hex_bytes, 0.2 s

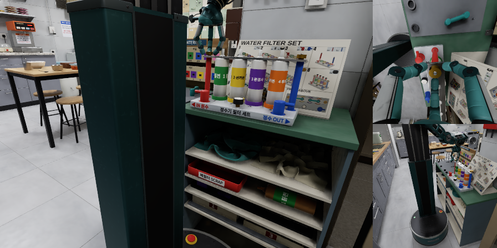R 91 8 858, 0 100 0, 93 0 37, 37, tips 0 -27 152, 23 13 153, -23 13 153. Base. Camera 983, 1 35 94, 100 -2 0

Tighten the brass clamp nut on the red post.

800800800800800800CF780082C7F77B97D480883A7D4807800800800
